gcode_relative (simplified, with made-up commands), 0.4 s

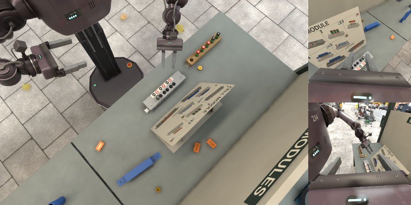R 305 -103 1369, 3 95 -32, 99 3 16, 110. L 437 209 1141, 61 -43 -66, -57 -82 1, 34. Base. Camera 732 -59 1976, -21 14 -97, 54 84 0

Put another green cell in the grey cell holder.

T1 G91 G1 X0.1 Y0.1 Z0.1
M100 (base) -18.3 100.4 -2.6
